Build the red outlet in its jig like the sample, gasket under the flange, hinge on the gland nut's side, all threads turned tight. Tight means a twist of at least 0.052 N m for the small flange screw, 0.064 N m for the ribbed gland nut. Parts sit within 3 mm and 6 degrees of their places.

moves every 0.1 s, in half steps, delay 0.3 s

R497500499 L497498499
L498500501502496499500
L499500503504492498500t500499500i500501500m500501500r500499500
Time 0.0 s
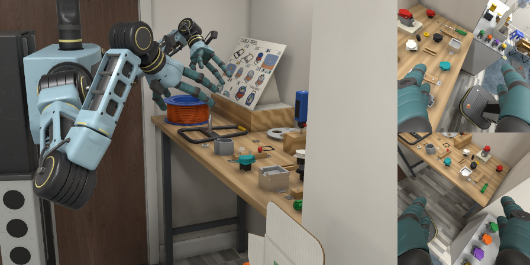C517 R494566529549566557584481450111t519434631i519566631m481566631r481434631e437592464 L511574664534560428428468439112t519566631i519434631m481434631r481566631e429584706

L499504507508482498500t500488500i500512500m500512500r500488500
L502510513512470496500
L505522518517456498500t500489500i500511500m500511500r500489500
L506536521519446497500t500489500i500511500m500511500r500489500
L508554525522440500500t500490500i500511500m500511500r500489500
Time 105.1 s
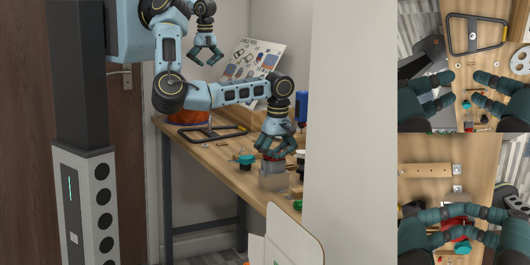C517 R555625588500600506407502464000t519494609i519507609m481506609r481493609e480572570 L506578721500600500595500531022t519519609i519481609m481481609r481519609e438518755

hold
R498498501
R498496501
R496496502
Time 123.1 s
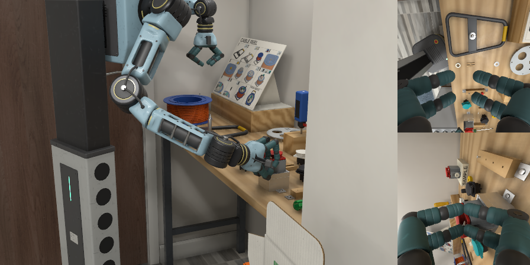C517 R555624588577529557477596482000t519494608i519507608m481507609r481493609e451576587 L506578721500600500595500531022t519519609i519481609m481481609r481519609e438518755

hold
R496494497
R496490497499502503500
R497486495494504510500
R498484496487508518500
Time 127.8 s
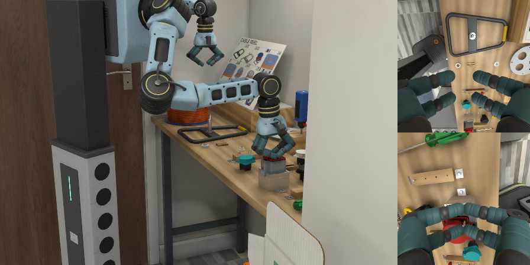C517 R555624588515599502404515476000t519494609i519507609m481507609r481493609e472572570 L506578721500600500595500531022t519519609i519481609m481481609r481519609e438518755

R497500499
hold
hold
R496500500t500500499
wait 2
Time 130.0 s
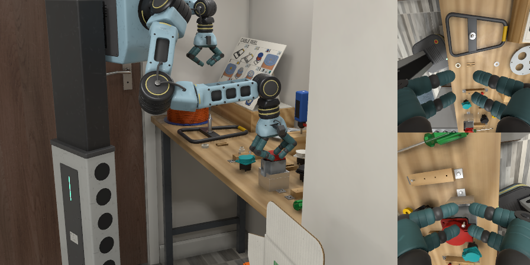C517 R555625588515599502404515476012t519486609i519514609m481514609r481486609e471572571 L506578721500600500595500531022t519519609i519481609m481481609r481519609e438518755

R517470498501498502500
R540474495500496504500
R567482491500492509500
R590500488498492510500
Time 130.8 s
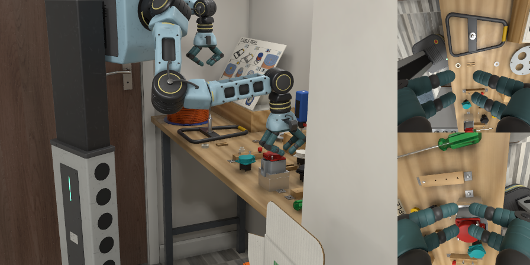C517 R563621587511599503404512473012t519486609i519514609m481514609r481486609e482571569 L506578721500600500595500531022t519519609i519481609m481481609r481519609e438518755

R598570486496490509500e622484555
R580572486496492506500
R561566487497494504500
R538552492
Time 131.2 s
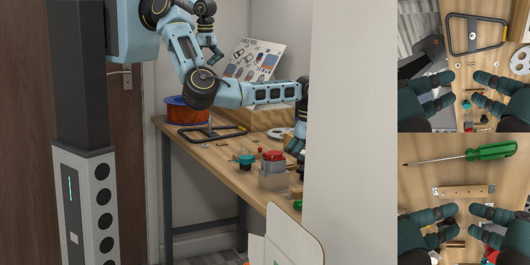C517 R581628585504600502405504468012t519486609i519514609m481514609r481486609e503569573 L506578721500600500595500531022t519519609i519481609m481481609r481519609e437518755

R518534495
R506518499
hold
hold
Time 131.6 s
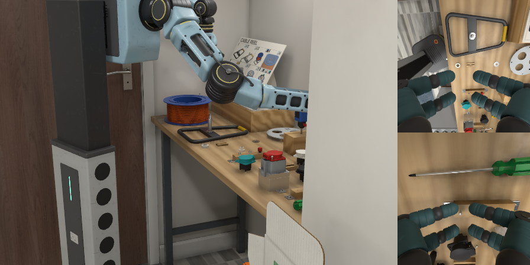C517 R592639583499600501407500464012t519486609i519514609m481514609r481486609e517566581 L506578721500600500595500531022t519519609i519481609m481481609r481519609e437518755

hold
hold
R497502499
R496504500
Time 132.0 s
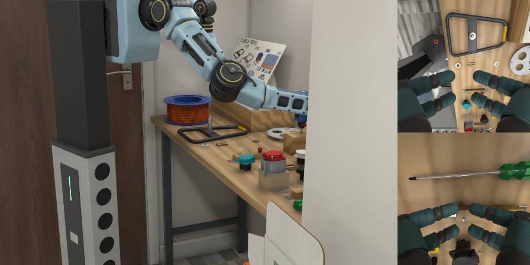C517 R593641583500600501407500464012t519486609i519514609m481514609r481486609e519566583 L506578721500600500595500531022t519519609i519481609m481481609r481519609e437518755

R496508500
R497512499
R497512499
R498510501
R496506500
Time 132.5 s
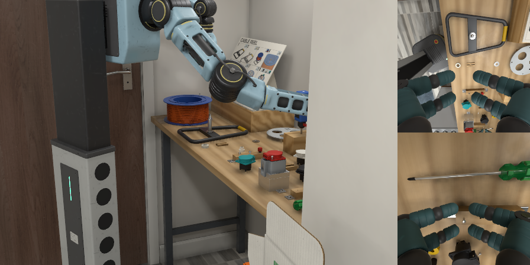C517 R593642583500600501407500464012t519486609i519514609m481514609r481486609e519566583 L506578721500600500595500531022t519519609i519481609m481481609r481519609e437518755

hold
R497500499
hold
Rt500505500i500495500m500495500r500505500
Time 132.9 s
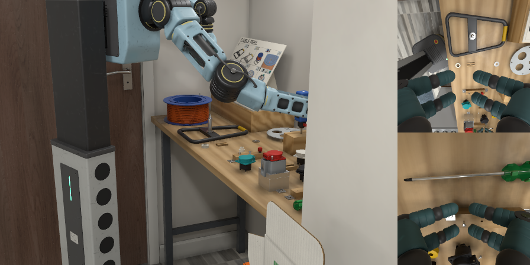C517 R593644583500600501407500464012t519486609i519514609m481514609r481486609e520567584 L506578721500600500595500531022t519519609i519481609m481481609r481519609e437518755

hold
Rt500505500m500495500r500505500
Rt500505500i500495500m500495500r500505500
Rt500505500i500495500m500495500r500505500
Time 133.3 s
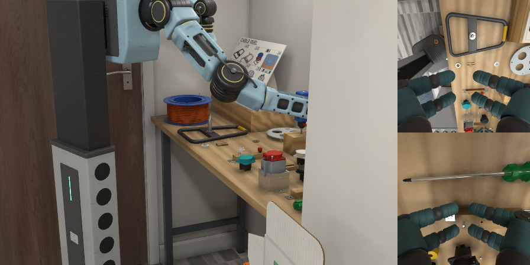C517 R593645583500600501407500464011t519486609i519514609m481513609r481486609e520567584 L506578721500600500595500531022t519519609i519481609m481481609r481519609e437518755

Rt500505500i500495500r500505500
Rt500501499i500499499m500498499r500501499
Rt500502498i500498498m500497498r500502498
Rt500502498i500497498m500496498r500503498
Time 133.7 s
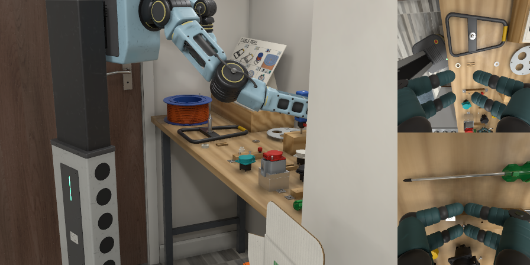C517 R593645583500600501407500464000t519493609i519508609m481507609r481492609e520567584 L506578721500600500595500531022t519519609i519481609m481481609r481519609e437518755

hold
Rm500496498
Rt500502499
hold
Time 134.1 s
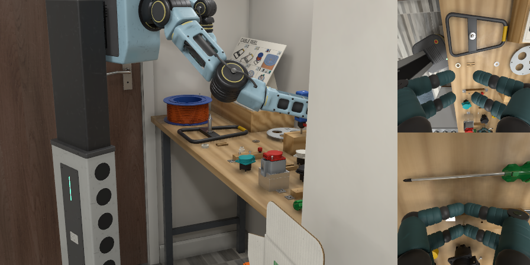C517 R593645583500600501407500464000t519494609i519507609m481506610r481493609e520567584 L506578721500600500595500531022t519519609i519481609m481481609r481519609e437518755

R496496500
R496490500
R494476501498498501500
R488456504t500501499
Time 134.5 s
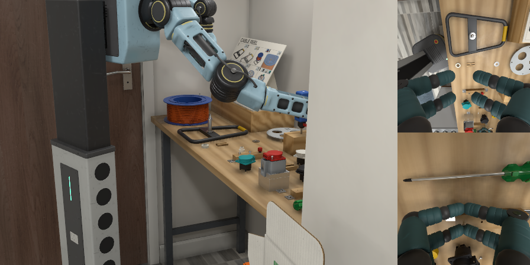C517 R593645583500600501407500464000t519494609i519507609m481506610r481493610e520567584 L506578721500600500595500531022t519519609i519481609m481481609r481519609e437518755

R478436509501494502500
R462418513501490502500i500498499e458498456
R445408519504486503500i500498498
R429404523502482504500
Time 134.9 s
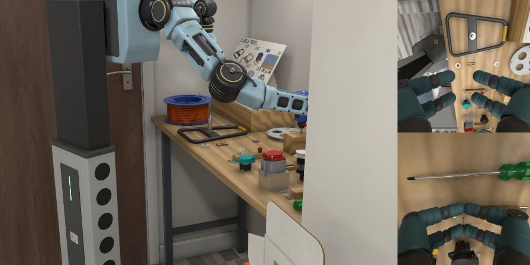C517 R593641583500600500407500463000t519494609i519507609m481506610r481493610e519566582 L506578721500600500595500531022t519519609i519481609m481481609r481519609e437518755

R413410528503478505500
R402420532503474505500
R400440533503474505500e430504468
R405462530503476505500i500499499e436508479
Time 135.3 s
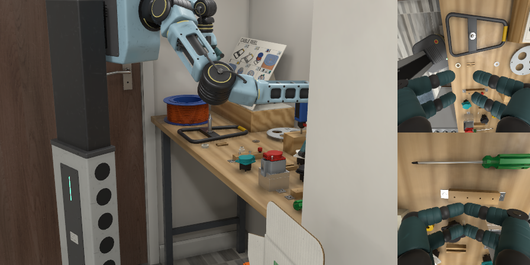C517 R585628586499600501410500457000t519494609i519507609m481506610r481493610e511566575 L506578721500600500595500531022t519519609i519481609m481481609r481519609e437518755

R421488525503480505500t500501499
R442512518503484505500
R463524512
R480526505
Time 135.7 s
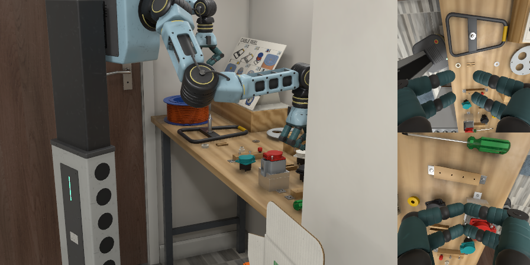C517 R571619591498600501416499445000t519494609i519507609m481506610r481493610e500566569 L506578721500600500595500531022t519519609i519481609m481481609r481519609e437518755

R492518502
R496510500
hold
hold
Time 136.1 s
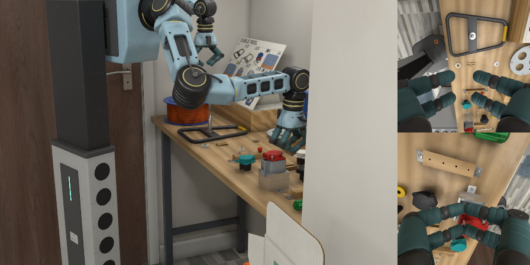C517 R565622593495600502419497441000t519494609i519507609m481506610r481493610e495567568 L506578721500600500595500531022t519519609i519481609m481481609r481519609e437518755

hold
R498500501m500497498
R498502501
R498504501
R498504501
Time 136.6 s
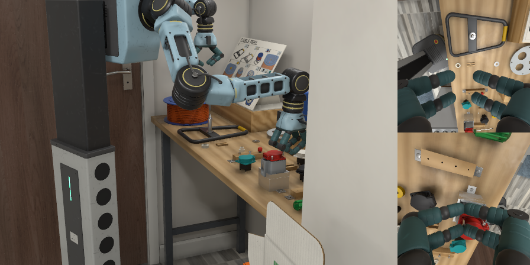C517 R565623593495600502420497441000t519494609i519507609m481506610r481493610e494568568 L506578721500600500595500531022t519519609i519481609m481481609r481519609e437518755

R497504499
hold
hold
hold
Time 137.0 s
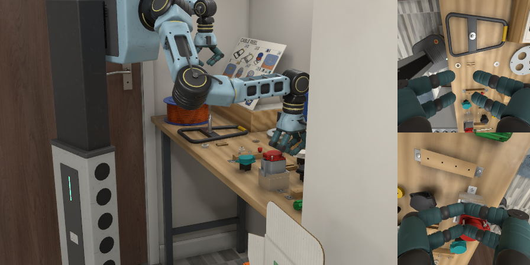C517 R565624593495600502419497441000t519494609i519507609m481506610r481493610e495568568 L506578721500600500595500531022t519519609i519481609m481481609r481519609e437518755

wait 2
R498500501
hold
R498502501
R498502501
hold
R498502501
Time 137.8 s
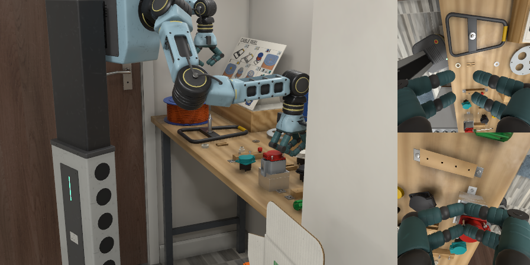C517 R565624593495600502419497441000t519494609i519507609m481506610r481493610e495568568 L506578721500600500595500531022t519519609i519481609m481481609r481519609e437518755

hold
R496502500r500503498
hold
R496500500
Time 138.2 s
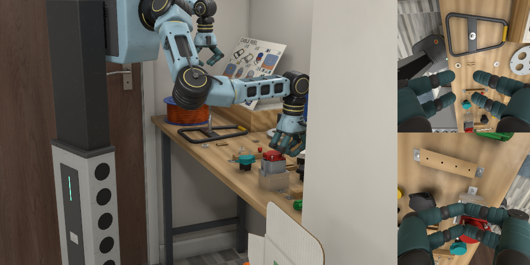C517 R565625593495600502419497441000t519494609i519507609m481506610r481493610e495568568 L506578721500600500595500531022t519519609i519481609m481481609r481519609e437518755

hold
Rm500498498
hold
hold
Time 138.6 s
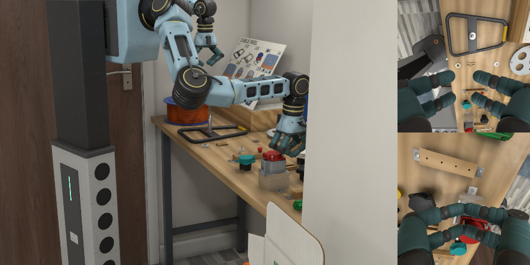C517 R565625593495600502419497441000t519494609i519507609m481506610r481493610e495568568 L506578721500600500595500531022t519519609i519481609m481481609r481519609e437518755

hold
R497496499
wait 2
R500496500t500500499
R500496500
hold
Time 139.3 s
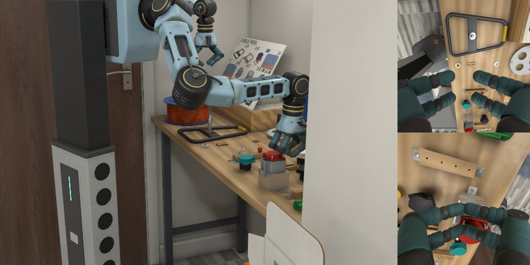C517 R565625593495600502419497441000t519494609i519507609m481506609r481493609e495568568 L506578721500600500595500531022t519519609i519481609m481481609r481519609e437518755

Rt500501499
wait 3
Ri500498499
hold
R496500500
R496502500
hold
Rt500502499
Rm500497498
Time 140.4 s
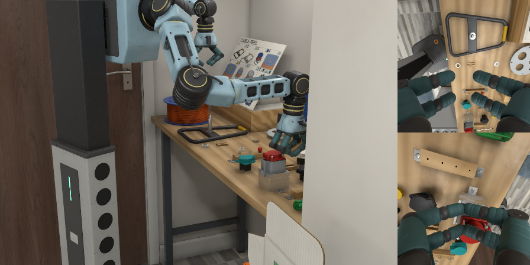C517 R565625593495600502419497441000t519494608i519507608m481506609r481493609e495568568 L506578721500600500595500531022t519519609i519481609m481481609r481519609e437518755

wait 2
Rt500500499i500499499m500498498r500502498
Rt500496500i500503500m500502499r500498499
Rt500492501i500507501m500507500r500494500
Rt500492501i500508501m500508500r500492500
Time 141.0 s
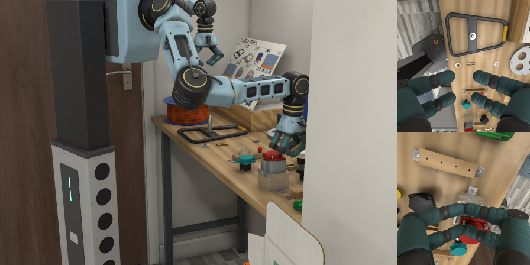C517 R565625593495600502419497441000t519494608i519507608m481506609r481493609e495568568 L506578721500600500595500531022t519519609i519481609m481481609r481519609e437518755

Rr500494500
Ri500503500
R497496499
R497490499
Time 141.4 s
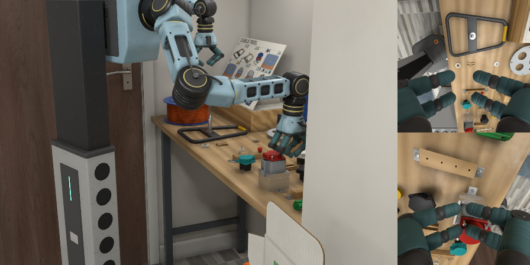C517 R565625593495600502419497441008t519487609i519512609m481511609r481489609e495568568 L506578721500600500595500531022t519519609i519481609m481481609r481519609e437518755

R497478499t500501500i500499500
R498462501
R498448501
R498442501
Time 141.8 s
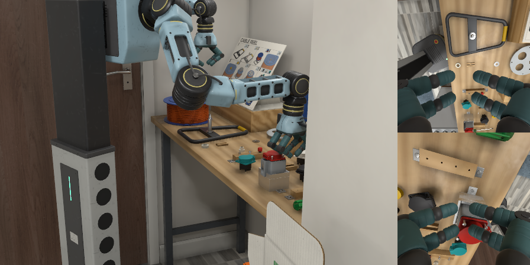C517 R565625593495600502419497441013t519485609i519515609m481514609r481486609e495568568 L506578721500600500595500531022t519519609i519481609m481481609r481519609e437518755

R498444501e511480486
R496456500e512476483
R496470500e510478484
hold
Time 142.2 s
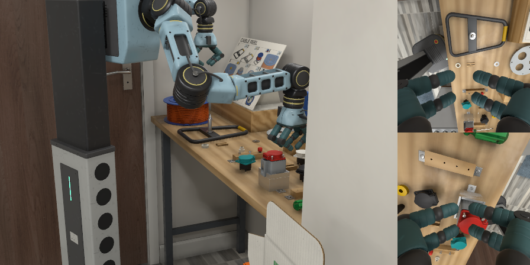C517 R565618593495600502419498441011t519486609i519514609m481514609r481485609e495566567 L506578721500600500595500531022t519519609i519481609m481481609r481519609e437518755

hold
hold
hold
hold
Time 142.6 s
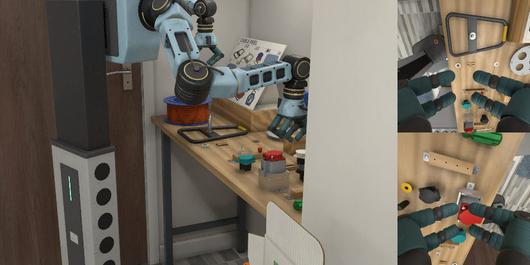C517 R565613593495600502419497441011t519486609i519514609m481514609r481485609e496563565 L506578721500600500595500531022t519519609i519481609m481481609r481519609e437518755

Rt500498503i500502503m500502503r500499503
Rt500488514i500512514m500512514r500488514
Rt500471521i500532522m500531522r500469522
Rt500458518i500545519m500544519r500456519
Rt500463509i500540510m500540510r500460510
Ri500524502m500524502r500476503
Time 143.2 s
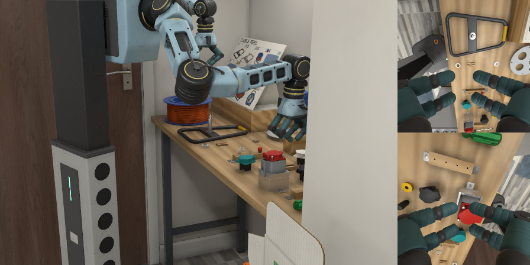C517 R565613593495600502419497441017t519483614i519516613m481517613r481483613e496563565 L506578721500600500595500531022t519519609i519481609m481481609r481519609e437518755

Rt500488499i500513499m500513499r500487499
hold
hold
R498496501497502499500t500512500i500489500m500488500r500511500
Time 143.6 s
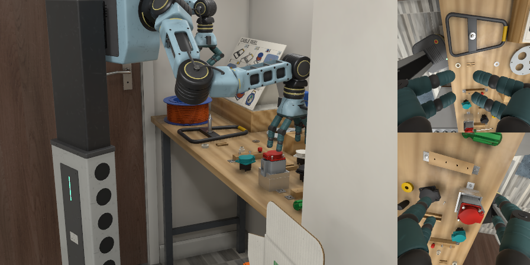C517 R565613593495600502419497441104t519439632i519560632m481560632r481440632e496563565 L506578721500600500595500531022t519519609i519481609m481481609r481519609e437518755

R498494501494504496500t500512500m500488500
R497492504489508492500t500511500m500489500r500511500
R497490508483512488500t500510499i500490499m500490499r500510499
R497488513478514484500t500511500i500490500m500489500r500511500e504488491
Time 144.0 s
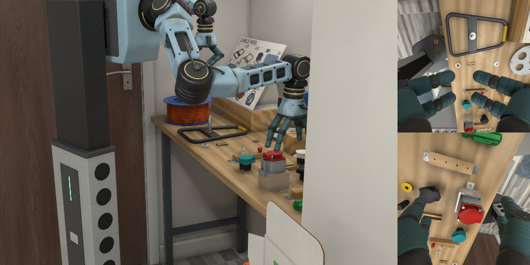C517 R565613593495600502419497441111t519436631i519564632m481564631r481437631e496563565 L506578721500600500595500531022t519519609i519481609m481481609r481519609e437518755

R499488516474516484500t500511500i500490500m500489500r500511500e513476487
R499488521473518482500t500512500i500489500m500488500r500512500e522472486
R499490525471520483500t500512500i500489500m500489500r500511500e533468490
R501494529471520483500t500512500i500489500m500489500r500511500e547462492
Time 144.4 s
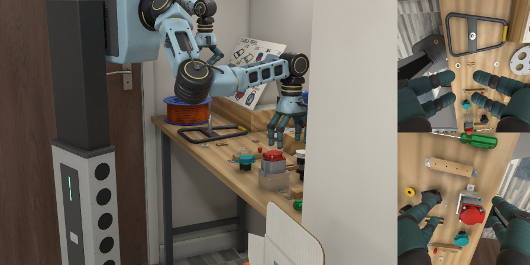C517 R565612594500600495416497445082t519452631i519550631m481549631r481451631e496563564 L506578721500600500595500531022t519519609i519481609m481481609r481519609e437518755

R503496532470520484500t500512500i500489500m500488500r500512500e561456496
R502500535470520486500t500512500i500489500m500488500r500512500e575450502
R503502537470520486500t500512500i500488500m500488500r500512500e587444512
R502504539471518488500t500512500i500487500m500487500r500513500e598438525
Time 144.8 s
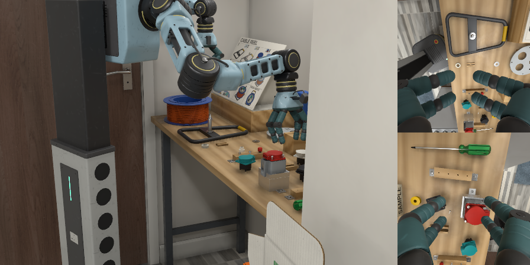C517 R566610597508598479411497454055t519466631i519538632m481536631r481464631e500558562 L506578721500600500595500531022t519519609i519481609m481481609r481519609e437518755

R503508541471518488500t500506500i500487500m500489500r500511500e607432538
R504510538470520489500t500504500i500493500m500494500r500506500e603446553
R506512533468522489500i500494500m500496500r500504500e581486562
R506514530468522489500t500505499i500495498m500494498r500506498e553532570
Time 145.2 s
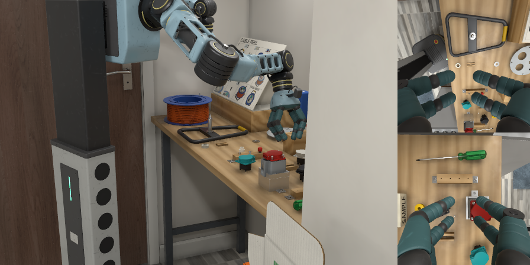C517 R567611601512593465407498463032t519479631i519527632m481525632r481475632e513550563 L506578721500600500595500531022t519519609i519481609m481481609r481519609e437518755

R505520531468520489500t500501500i500497500m500498500r500502500e532562576
R503524537469518491500i500499500e525572584
R504530538467518492500e527560589
R504534538468518494500e539536595
